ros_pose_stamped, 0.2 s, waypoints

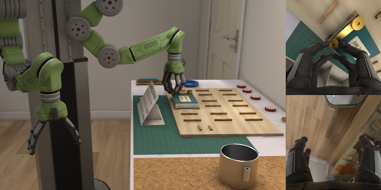R 405 -140 30, 0 0 -100, 0 100 0, 126, tips 18 -74 147, 18 74 147, -18 74 147, -18 -74 147. L 179 467 60, 1 0 -100, 94 33 0, 18, tips 18 18 147, 18 -16 146, -18 -6 142, -18 7 142. Base. Camera 1339 -315 490, -84 45 -31, 47 88 0
right_pose: {position: {x: 0.4046, y: -0.1405, z: 0.0297}, orientation: {x: 0.000, y: -1.000, z: -0.001, w: 0.000}}
right_gripper: {position: 0.1261}
right_thumb: {thumb_x: 0.0184, thumb_y: -0.0738, thumb_z: 0.1467}
right_index: {index_x: 0.0184, index_y: 0.0737, index_z: 0.1467}
right_middle: {middle_x: -0.0184, middle_y: 0.0737, middle_z: 0.1467}
right_ring: {ring_x: -0.0184, ring_y: -0.0737, ring_z: 0.1467}
left_pose: {position: {x: 0.1794, y: 0.4668, z: 0.0598}, orientation: {x: 0.578, y: 0.816, z: 0.001, w: 0.003}}
left_gripper: {position: 0.0179}
left_thumb: {thumb_x: 0.0182, thumb_y: 0.0176, thumb_z: 0.1465}
left_index: {index_x: 0.0184, index_y: -0.0164, index_z: 0.1465}
left_middle: {middle_x: -0.0184, middle_y: -0.0064, middle_z: 0.1424}
left_ring: {ring_x: -0.0184, ring_y: 0.0069, ring_z: 0.1425}
base: {forward: 0.0000, left: 0.0000, turn_left: 0.000}

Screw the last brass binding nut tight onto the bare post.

right_pose: {position: {x: 0.4043, y: -0.1404, z: 0.0299}, orientation: {x: 0.000, y: -1.000, z: 0.000, w: 0.000}}
left_pose: {position: {x: 0.1691, y: 0.4676, z: 0.0606}, orientation: {x: 0.767, y: 0.642, z: 0.001, w: 0.000}}
left_gripper: {position: 0.0029}
left_thumb: {thumb_x: 0.0186, thumb_y: 0.0081, thumb_z: 0.1425}
left_index: {index_x: 0.0184, index_y: -0.0002, index_z: 0.1401}
left_middle: {middle_x: -0.0184, middle_y: -0.0034, middle_z: 0.1408}
left_ring: {ring_x: -0.0184, ring_y: 0.0040, ring_z: 0.1410}
